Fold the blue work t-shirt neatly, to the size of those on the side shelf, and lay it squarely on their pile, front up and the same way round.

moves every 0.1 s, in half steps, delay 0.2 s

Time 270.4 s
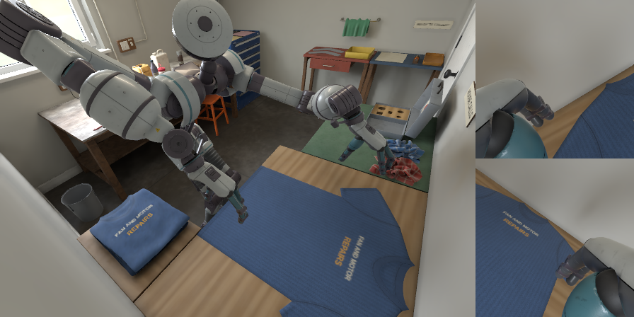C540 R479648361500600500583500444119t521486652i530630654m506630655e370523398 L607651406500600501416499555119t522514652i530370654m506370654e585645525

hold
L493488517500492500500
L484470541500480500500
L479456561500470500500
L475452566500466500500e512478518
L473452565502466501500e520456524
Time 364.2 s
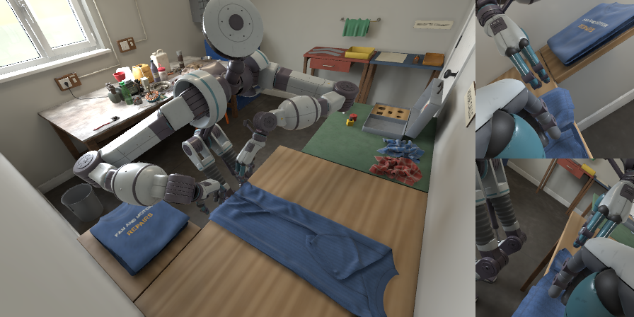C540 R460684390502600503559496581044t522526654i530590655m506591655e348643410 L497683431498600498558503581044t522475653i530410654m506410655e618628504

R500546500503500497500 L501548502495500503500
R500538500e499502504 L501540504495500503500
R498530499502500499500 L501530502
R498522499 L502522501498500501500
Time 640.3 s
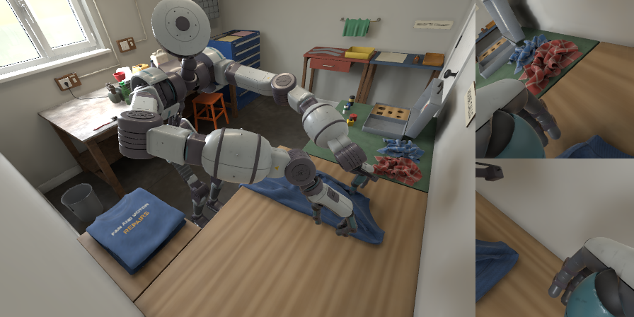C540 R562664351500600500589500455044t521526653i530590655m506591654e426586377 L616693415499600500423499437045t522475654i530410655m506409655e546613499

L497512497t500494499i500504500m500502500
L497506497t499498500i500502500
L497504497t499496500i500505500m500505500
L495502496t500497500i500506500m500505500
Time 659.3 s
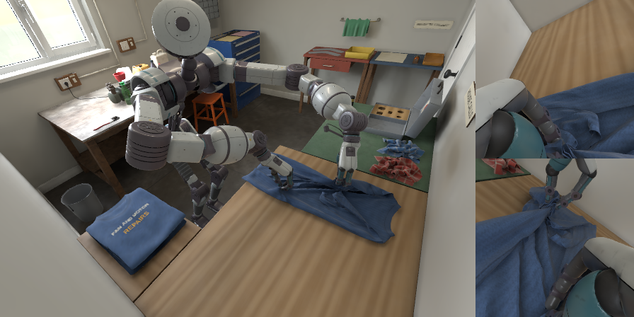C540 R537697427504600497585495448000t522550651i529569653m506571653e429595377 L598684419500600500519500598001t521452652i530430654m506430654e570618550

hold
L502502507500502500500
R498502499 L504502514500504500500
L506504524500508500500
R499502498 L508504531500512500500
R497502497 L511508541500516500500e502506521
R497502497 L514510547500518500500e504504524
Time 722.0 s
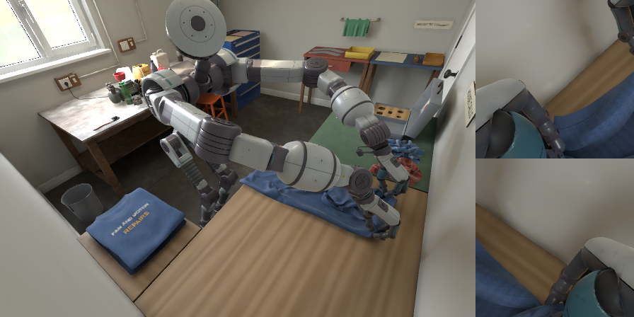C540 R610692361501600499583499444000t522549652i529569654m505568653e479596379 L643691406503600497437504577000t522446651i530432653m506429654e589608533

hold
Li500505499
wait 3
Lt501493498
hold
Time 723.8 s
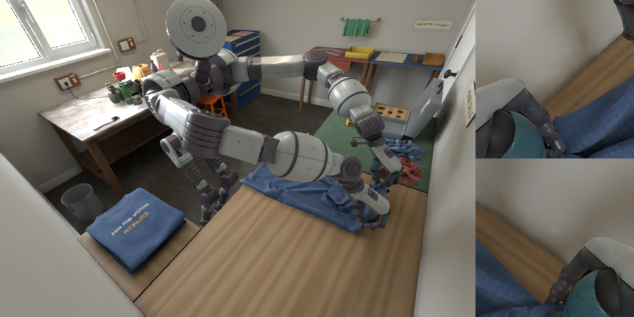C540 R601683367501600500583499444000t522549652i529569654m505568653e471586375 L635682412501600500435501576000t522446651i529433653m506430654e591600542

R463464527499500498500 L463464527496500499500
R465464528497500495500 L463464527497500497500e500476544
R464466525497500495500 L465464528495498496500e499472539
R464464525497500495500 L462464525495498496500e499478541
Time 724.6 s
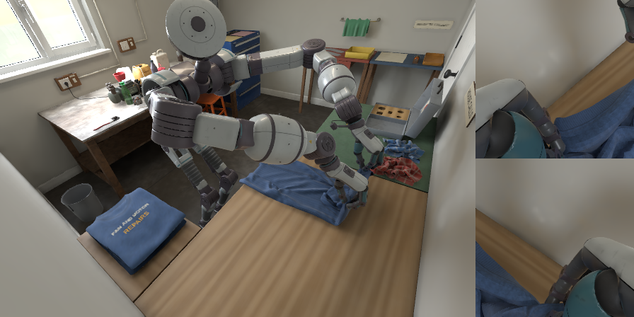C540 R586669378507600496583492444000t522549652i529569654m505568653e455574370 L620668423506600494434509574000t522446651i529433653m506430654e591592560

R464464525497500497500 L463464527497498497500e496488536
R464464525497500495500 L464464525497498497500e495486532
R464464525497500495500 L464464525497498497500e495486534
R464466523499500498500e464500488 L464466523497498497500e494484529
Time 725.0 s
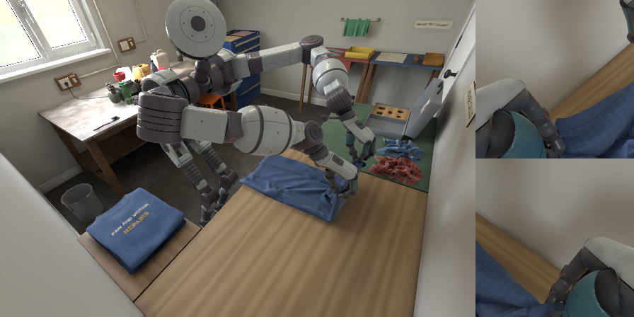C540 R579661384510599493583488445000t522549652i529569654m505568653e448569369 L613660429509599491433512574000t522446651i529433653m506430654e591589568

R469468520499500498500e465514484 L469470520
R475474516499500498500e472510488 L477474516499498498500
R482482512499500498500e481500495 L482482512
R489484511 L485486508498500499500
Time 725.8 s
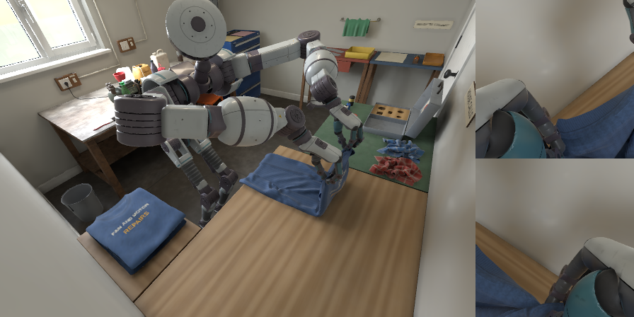C540 R569650391515598490582483445000t522549652i529569654m505568653e437568365 L603650436512598487433518572000t522446651i529433653m506430654e589585577

R498500499
hold
B499500500
B492500500
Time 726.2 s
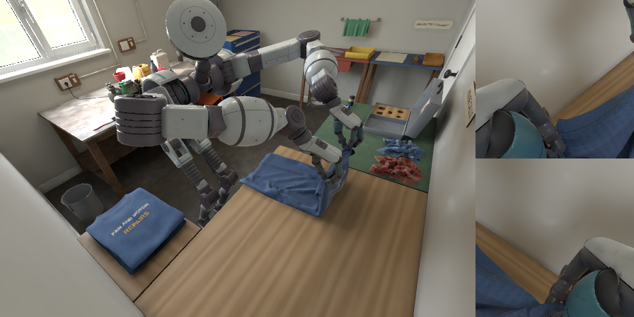C540 R569651391514599491582483445000t522549652i529569654m505568653e437568365 L603650436512598488432517572000t522446651i529433653m506430654e589585577

B480500500
B465500500
B452500499
B442500499
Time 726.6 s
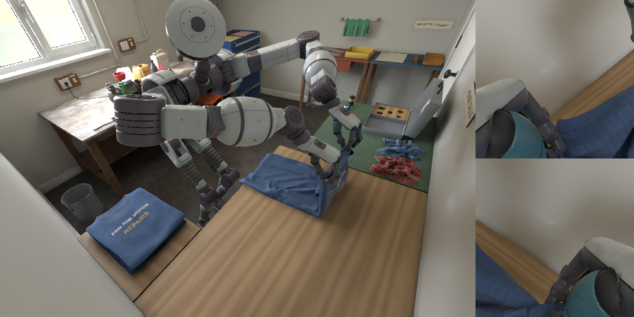C540 R568652392514599491582484445000t522549652i529569654m505568653e434568367 L602651437512599488432517572000t522446651i529433653m506430654e587585579

B437500499
B436500500
B440500500
B447500500
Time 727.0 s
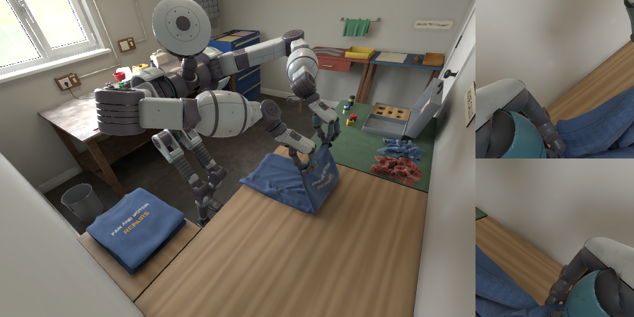C540 R548650406514599491582483445000t522549652i529569654m505568653e416568381 L583650451512598487433517572000t522446651i529433653m506430654e569585592

B457500500
B470500500
Lt501492497 B485500500
hold
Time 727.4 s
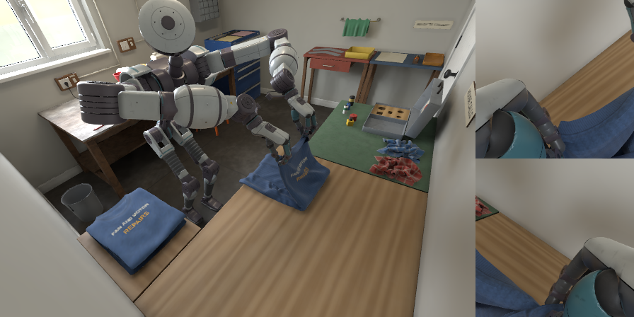C540 R530650420515598490582482445000t522549652i529569654m505568653e398568394 L564649465512598487433518572000t522446651i529433653m506430654e551585605

hold
hold
hold
hold
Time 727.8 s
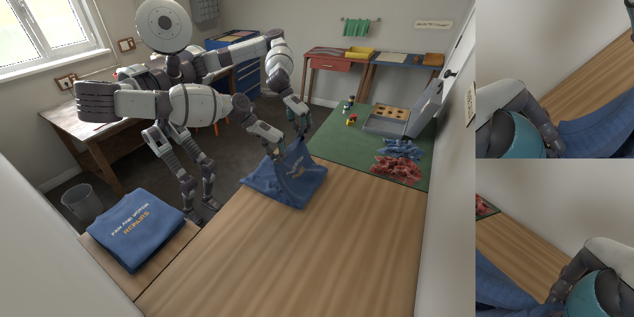C540 R527651421514599491582483445000t522549652i529569654m505568653e395568397 L562650467512598487433518572000t522446651i529433653m506430654e548585608

hold
hold
hold
hold
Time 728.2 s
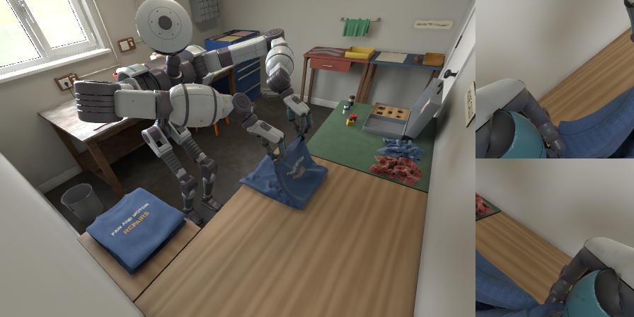C540 R527650422514598490582483445000t522549652i529569654m505568653e395568397 L561649467512598487433518572000t522446651i529433653m506430653e548585607

hold
hold
hold
hold
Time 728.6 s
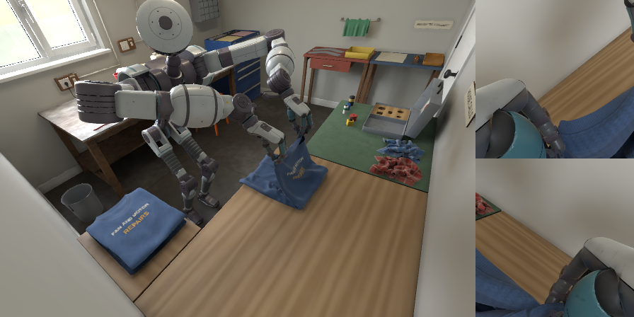C540 R528651421514599491582483445000t522549652i529569654m505568653e395568397 L562650466512598488433517572000t522446651i529433653m506430653e548585607

hold
hold
hold
hold
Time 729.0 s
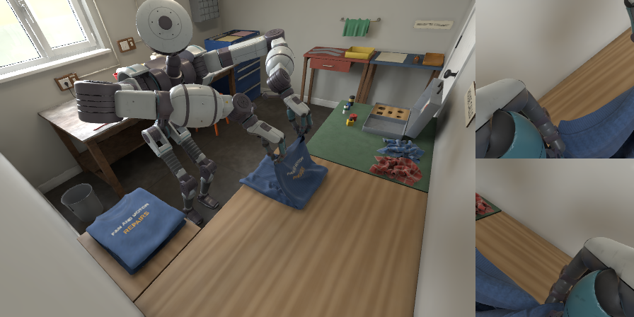C540 R527651421514599491582483445000t522549652i529569654m505568653e395568397 L562650467512598488433517572000t522446651i529433653m506430653e548585607

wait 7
R502500499 L502500499
R505500497 L505500497 B498500500
R508500494 L508500494 B495500500
R508500494 L508500492 B493500500
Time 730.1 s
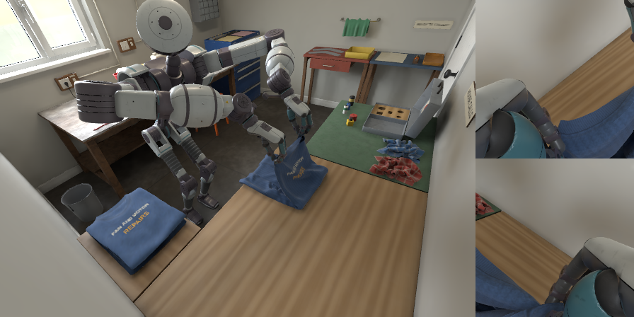C540 R528651421514599491582483445000t522549652i529569654m505568653e395568397 L562650466512598488433517572000t521446651i529433653m506430653e548585607

R510498493 L510498493 B492500500
R515498490 L513498489 B490500500
R520500487 L518500486 B488500500
R521500485 L521500485 B487500500
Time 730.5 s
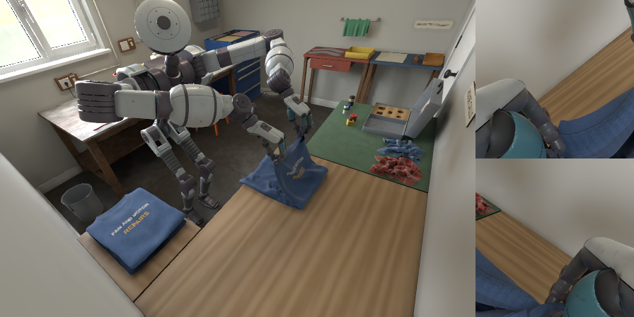C540 R527651421514599491582483445000t522549652i529569654m505568653e394569398 L562650467512598488433517572000t521446651i529433653m506430653e546585607

R521498483e515496506 L523498486 B486500500
R521498483 L523500484 B485500500
R524498482 L524500482e501494482 B484500500
R526500482 L526500480 B484500500
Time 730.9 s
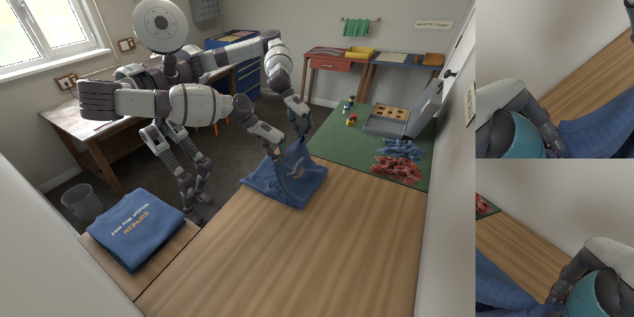C540 R528651421514599491582483445000t522549652i529569654m505568653e393569402 L562650467512599488433517572000t521446651i529433653m506430653e542585608

R528500481 L527498478 B483500500
R526502480 L528502481 B483500500
R527500478 L528500481 B483500500
R526498480 L526498480 B483500500
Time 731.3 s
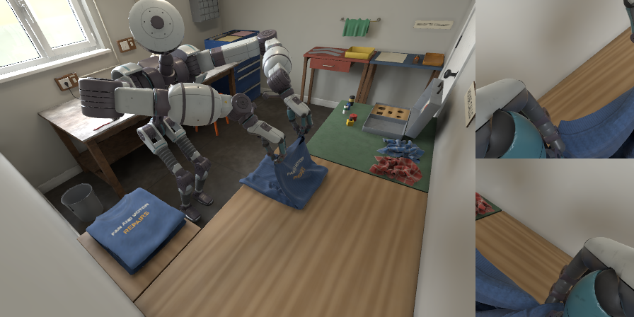C540 R527651422514599491582483445000t522549652i529569654m505568653e391570407 L562650466512599488433517572000t521446651i529433653m506430653e537585608

R526498482e519498507 L524500480 B484500500
R524500482 L523500484 B485500500
R523500484 L523500484 B486500499
R521504485 L521502485e500498485 B486500499
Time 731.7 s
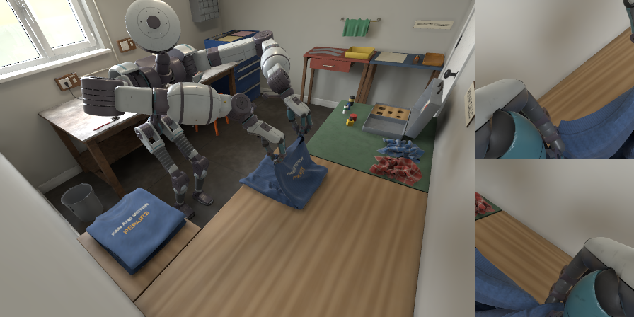C540 R527650422514599491582483445000t522549652i529569654m505568653e389571412 L561650467512599488433517572000t521446651i529433653m506430653e532586608

R519500485 L521500485e499496487 B488500500
R516498488 L518498488e500498485 B489500501
R515498490 L515500492 B491500500
R512502493 L510502493 B493500500
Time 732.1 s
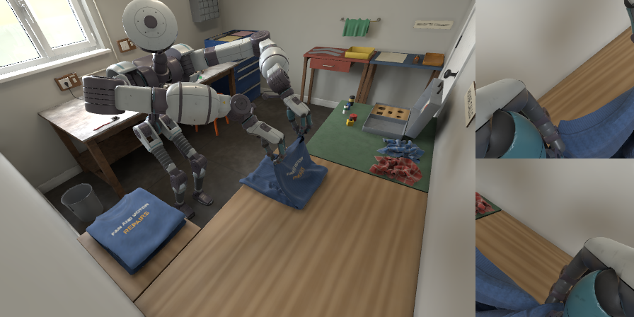C540 R527651421514599491582483445000t522549652i529569654m505568653e388571416 L561650467512599488433517572000t521446651i529433653m506431653e527585607

R508500492 L508500492 B495500500
R505500495
L502502499 B499500500
L502500501
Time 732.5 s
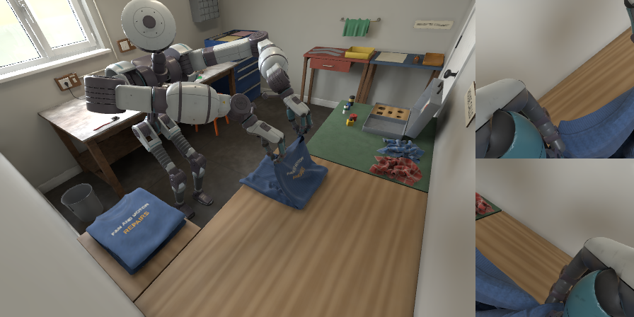C540 R527651422514599491582483445000t522549652i529569654m505568653e387572419 L561650467512599488433517572000t521446651i529433653m506431653e525586607

hold
hold
hold
hold
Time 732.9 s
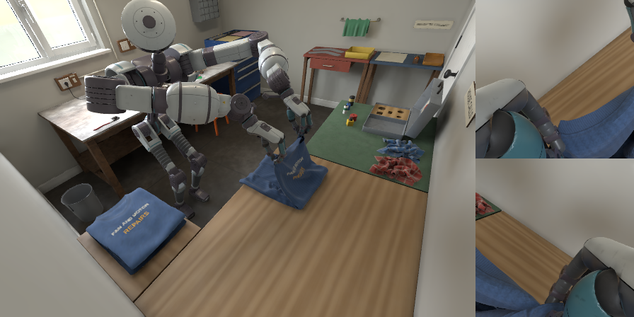C540 R527651422514599491582483445000t522549652i529569654m505568653e387572419 L561650467512598488433517572000t521446651i529433653m506431653e525586607

hold
R495506503499500498500 L495506503499500498500
R492514506497500495500 L490514507497500497500
R485524510496500493500 L482524514495500495500
R480532513494500492500 L477528516491498493500
R472542517493500490500t501509497 L469538520490498491500
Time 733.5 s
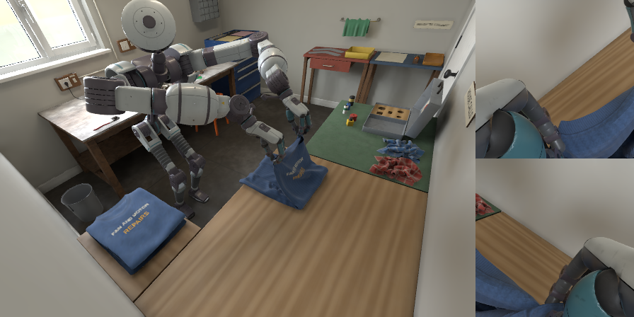C540 R526652422516598490582481445000t522549652i529569654m505568653e386573418 L560651467513598487433519572000t521446651i529433653m506431653e525587608

R469546520491500487500e478532483 L466546526490498491500e502538538
R467550522492500485500e476538483 L463550527489498489500e500540535
R466550526492500485500e476544481 L463550529489498489500e501544540
R462552525492500485500e476550481 L461550528487500488500e499550539
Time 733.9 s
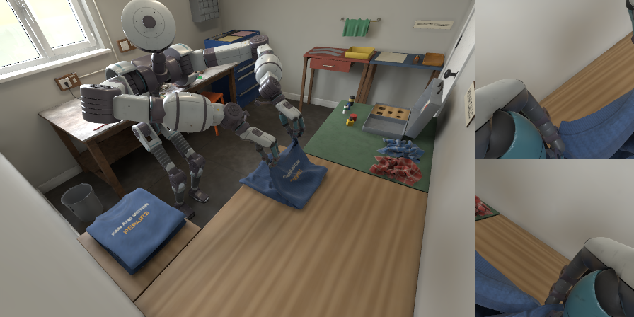C540 R522660425523596484580472447000t522549652i529569654m505568653e382579415 L555658471519596480433527569000t521446651i529433653m506431653e526593615

R462550525490500485500 L459548528487500488500
R462548525490500485500 L458548530487500488500
R461548527490500485500 L458548530487500486500
R461548527488500482500e484554489 L461546528485500486500e493558533
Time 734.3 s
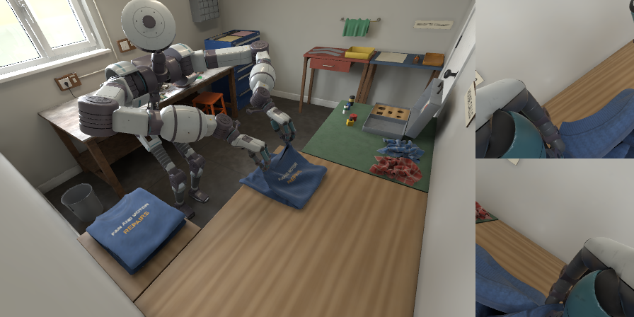C540 R515669430533592478576460449000t522549652i529570654m505568653e377588412 L548668477528592472436539566000t521446651i529433653m506431653e526603623

R463546527488500482500 L461546528483500485500e491556531
R464544525488500482500 L463546529483500485500e489556530
R464542523488500482500 L463544529486500484500e489556526
R469538520490500485500 L468538524487500486500
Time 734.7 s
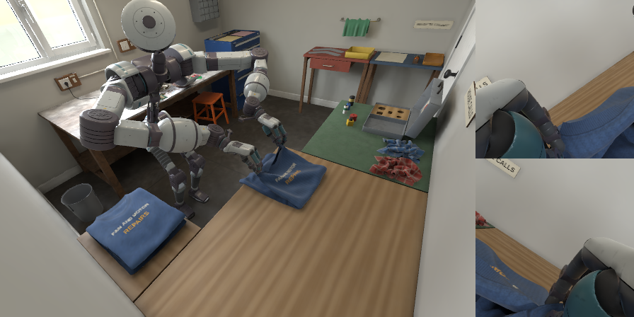C540 R507679436544585471571447453000t522549651i529570654m505568653e373600409 L540677483537585463440552561000t521446651i529433653m506431653e524615630

R476532518491500487500 L474532520489500489500
R484522512493500490500 L482522514490500491500
R487516509494500492500 L487518511493500494500
R493508504 L492510506
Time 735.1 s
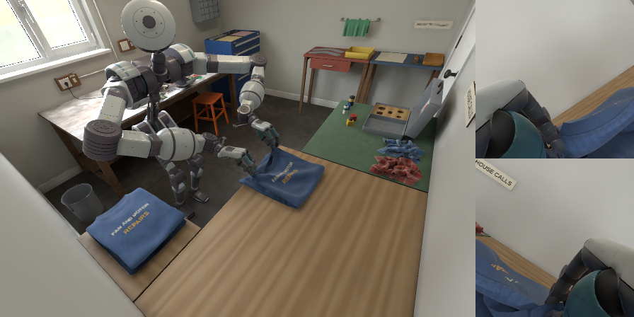C540 R501685440553577465564436457000t522549651i529570654m505568653e371610409 L533684488544577455446564555000t521446651i529433653m506431653e522625635

hold
hold
hold
hold
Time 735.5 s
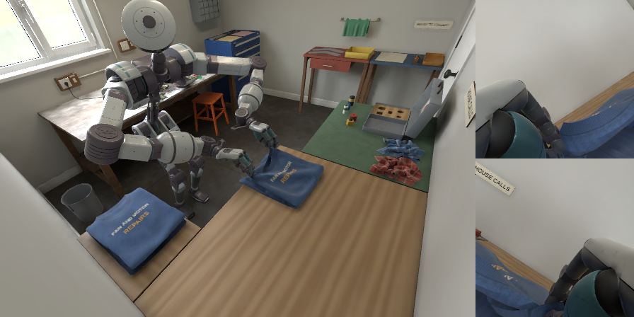C540 R500687441556574463562433459000t522549651i529570654m505568653e371613409 L532687489546575452448567553000t521446651i529433653m506431653e521628636

hold
L502502499
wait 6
R498504501 L498502501499500498500
R496508501499500498500 L495506505
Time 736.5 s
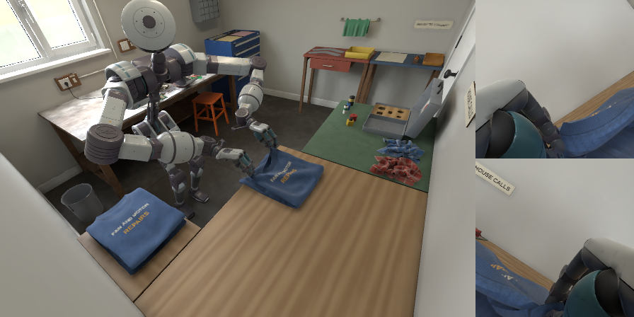C540 R500687441556574463562433459000t522549651i529570654m505568653e371613409 L532687489546575452448567553000t521446651i529433653m506431653e521629636

R491512504497500495500 L490512507497500497500
R488514505497500495500e502512501 L487514509495500496500e497510503
R486520506495500495500e503516503 L482518512495500495500
R485522508496500493500e501522502 L482520514493500494500
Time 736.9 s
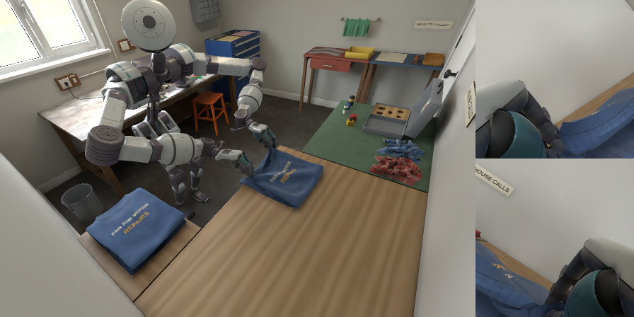C540 R499689442557573462561431460000t522549651i529570654m505568653e371615409 L531688490548573451449568552000t521446651i529433653m506430653e521630636

R483524508496502493500e499526502 L480524513493500494500
R483522510494500492500e498526501 L480524513493500494500
R485520508494500492500e499522502 L480518511494500492500
R486518506496500493500 L484518512493500494500
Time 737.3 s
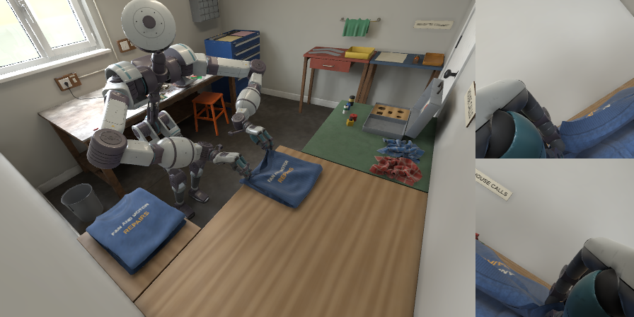C540 R496693443560569460557427462000t522549651i529570654m505568653e371619409 L527692492551569448452573549000t521446651i529433653m506430653e520634637

R490512506497500495500 L490512507
R493508502 L492510506497498497500
R498504501499500498500
hold
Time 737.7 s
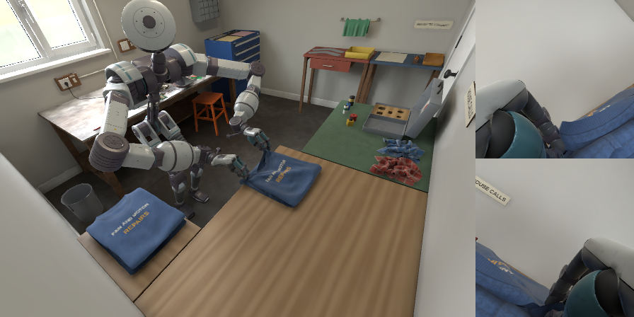C540 R493696445563565458554424464000t522549651i529570654m505568653e371623410 L524695494553565445455576546000t521446651i529433653m506430653e518638638

hold
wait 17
L500502500
R498502501t501506498i500494498m501500499 L498502501t501496499i500504499m500502500
R495504503t500498500i500501499m500505500 L495504503t501505501i500498500m500498500
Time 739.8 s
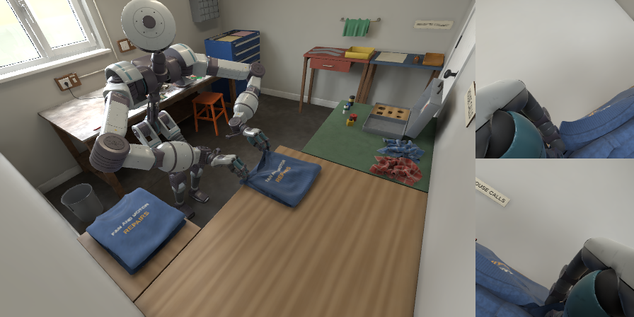C540 R493697445564564458553423465000t522549651i529570654m505568653e371624410 L524696494554564445455577546000t521446651i529433653m506430653e518639638

R490504506t500495501i501503500m500505501 L492504506t500509502i500496501m500498501
R485504510t499490502i500507501m500507502 L489504509t500513502i500492501m500495501
R479506515499500498500i500505501e499508502 L484504512497500497500t500507502i500497501m500498501
R474506520496500493500t500492501i500506500m500505500 L479506515495500495500t500506500i500496500m500496500
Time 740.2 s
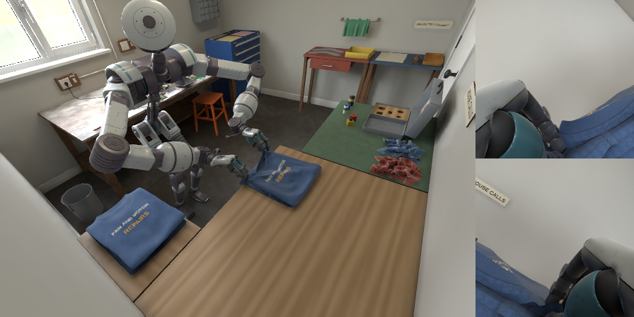C540 R492697446564564458554423465006t522546652i530572654m506573654e370625410 L522697495554564445455577546002t521452652i529430654m506428654e518640638

R471506523494500492500t500499500i500501500m500501500e487532503 L474508520493500494500t500501500i500499500m500499500
R466508524494502490500t500497500i500503500m500503500e482538503 L471508521492500492500t500504500i500496500m500496500e493516509
R461508527493500488500t500499500i500501500m500501500 L469506522491500489500t500501500i500499500m500499500e492518508
R461506528491500487500t500495500i500504500m500505500e481544507 L469506522489500489500t500504500i500496500m500496500e490520506
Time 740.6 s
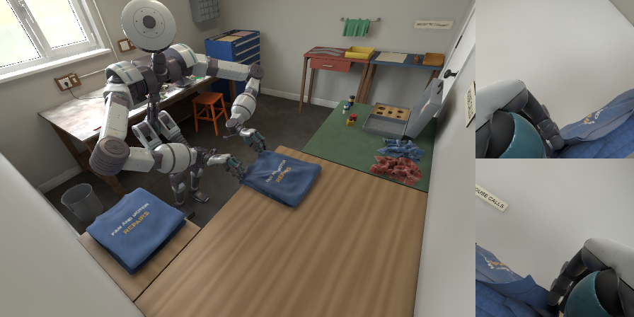C540 R486698450566560456550420467019t521538653i530578654m506578655e369628410 L518698499556560443458580543013t521459653i529425655m505425655e517642640

R461506527491500487500t500499500i500501500m500501500e471552506 L473508522490500491500t500501500i500499500m500499500
R467504522494500490500t500496500i500504500m500504500e476540506 L479504515491500493500t500504500i500496500m500496500
R474502518496500493500t500494500i500506500m500506500e486524504 L487502511495500495500t500507500i500494500m500494500
R487500511t500490500i500509500m500509500 L493500504t500510500i500490500m500491500
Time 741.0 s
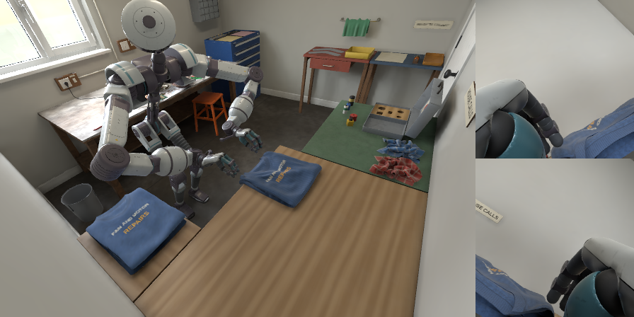C540 R479699456571552453543415471025t521535653i530581654m506581655e364637412 L512699503560552439464585537019t521462653i529422655m505422655e515646642

Rt500489500i500511500m500510500 Lt500511500i500489500m500490500
Rt500489500i500511500m500511500 Lt500511500i500489500m500489500
Rt500492500i500508500m500508500 Lt500511500i500489500m500489500
Rm500505500
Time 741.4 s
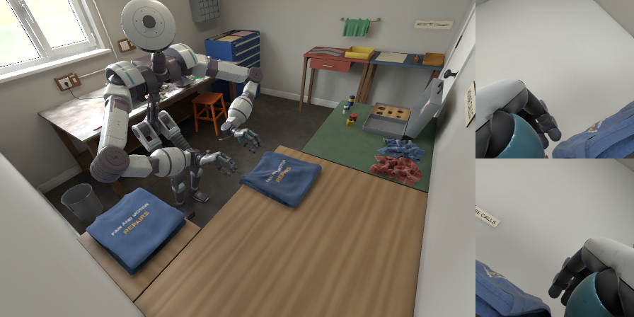C540 R476699457572550452541413472047t521524653i530592654m506592655e363640412 L511698504561550438465587536042t521473653i530411655m505411655e514647642

hold
hold
hold
hold
hold
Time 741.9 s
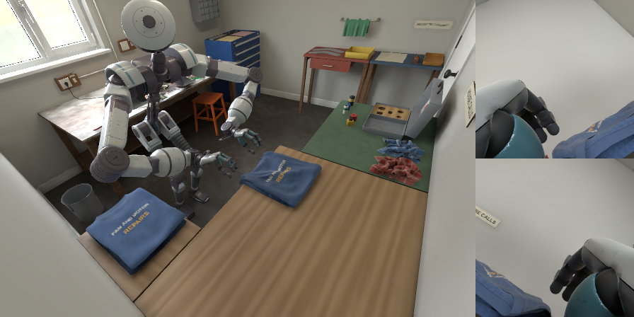C540 R476699457572550452541413472059t521518653i530598654m506598655e363640412 L511699504561550438465587536060t521482653i530402655m505402655e514647642

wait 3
R502502501t501498500i500502500m500501500e499510504 L502502499498498499500t501501500i500499500m500499500
R506506500499500498500t501499500i500501500e495518505 L504504499
R509508498497502495500t500497500i500503500m500503500e500522506 L505506495497496497500t500503500i500497500m500497500
R513508497496502493500t500499500i500501500m500501500 L508506494495494495500t500501500i500499500m500499500
R515514498494502492500t500496500i500504500m500504500 L511512491496492493500t500504500i500496500m500496500
R520514495492502492500t500499500i500501500m500501500 L515512490494490492500t500501500i500499500m500499500
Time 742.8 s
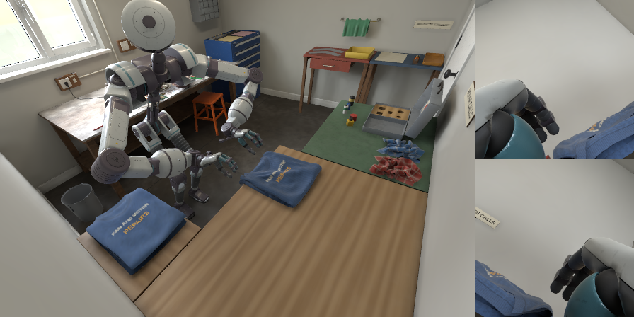C540 R477700457573548451540412473062t521517653i530599654m506600655e362643413 L512699504562548438466587534062t521483653i530401655m505401655e514648641

R523516494494502490500t500496500i500504500m500504500 L518514488492492492500t500505500i500496500m500496500
R523516492494500490500t500499500i500501500m500501500e509528513 L518516486492494492500t500501500i500499500m501499500
R523516486494500490500t500495500i500504500m500504500 L523516484492496492500t500504500i500496500m501496500
R521514483493500490500t500499500i500501500m500501500 L524516482492498492500t500501500i500499500m500499500
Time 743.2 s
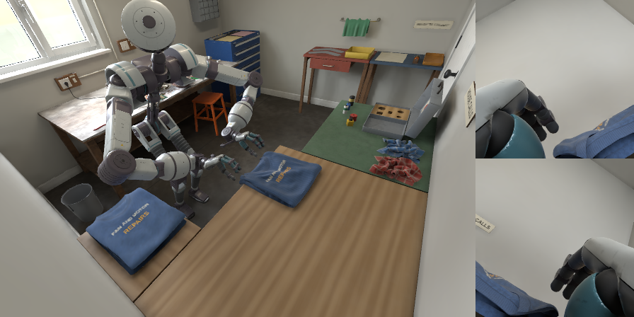C540 R481702456575541448534409476068t521514653i530602654m506602655e366647415 L514701502568542440468591528068t521486653i530398655m505398655e513653636

R521512485494500492500t500496500i500504500m500504500 L523516484494500492500t500505500i500496500m500496500e501512475
R518510486495500495500t500499500i500501500m500501500 L520514487494500492500t500502500i500499500m500499500e502508478
R514508487497500495500t500495500i500504500m500504500 L516508488495500495500t500504500i500496500m500496500
R508506492t500493500i500507500m500506500 L510506493497500495500t500506500i500493500m500493500
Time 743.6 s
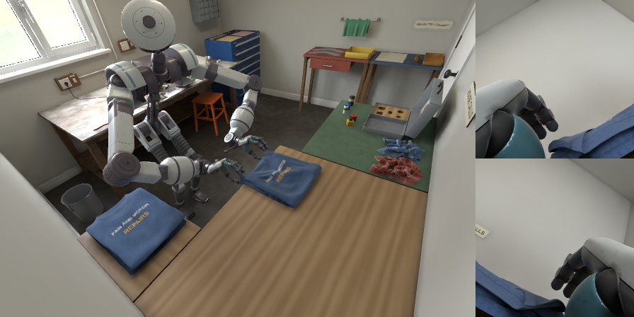C540 R486705453577534447528406481074t521511653i530605654m506605655e368652417 L519704498571535439473594523074t521489653i530395655m506395655e513657632

R505504497499500498500m500506500 L505504495t500506500
R502500501
R500500500
hold
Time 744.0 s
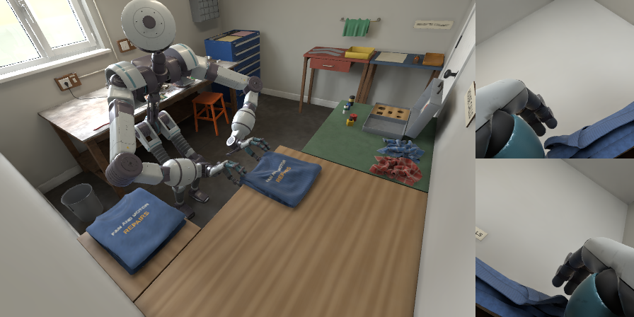C540 R488706451578531446525405482087t521504653i530612655m505612655e369653418 L522705496572531438477595520087t521495653i530388655m506388655e513658629

R501500498 L502500499
R508498494 L512498495
R518494488e511490499 L521498491
R528494481e515488500 L528498483
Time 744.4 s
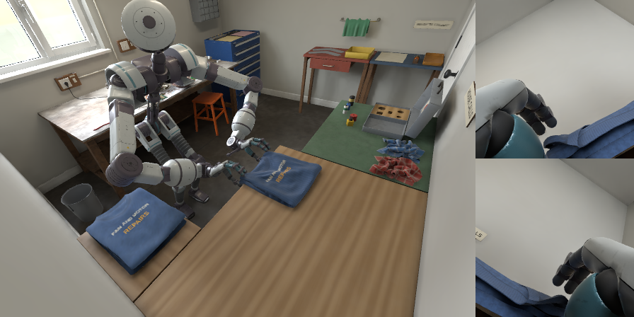C540 R488706451578531446525405482089t521503653i530613655m505613655e369653418 L522706496572531438477595520090t521497653i530387655m506387655e513658629

R534496476e515490500 L531498478
R532496474e513492499 L534496476
R529494477e511492499 L531494480
R523490484e506492500 L523490484
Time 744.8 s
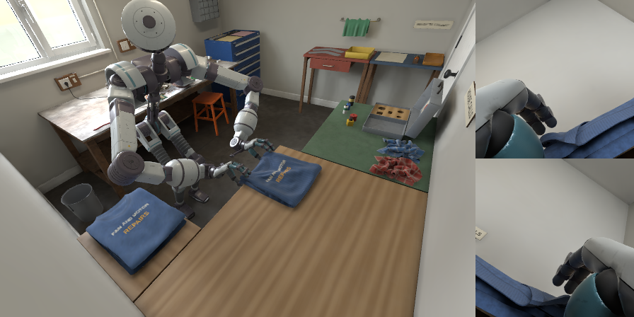C540 R494705447578531446525405482089t521503653i530613655m505613655e372651418 L528705492572531438477595520090t521497653i530387655m506387655e513657627

R515490492i500499500e504492499 L513488489t500499500i500501500m500501500
R502488499 L503486497t500497500i500502500
R495488505t500501500i500498500m500498500 L495488505t500499500i500501500
R488486507t500502500m500499500 L489488509
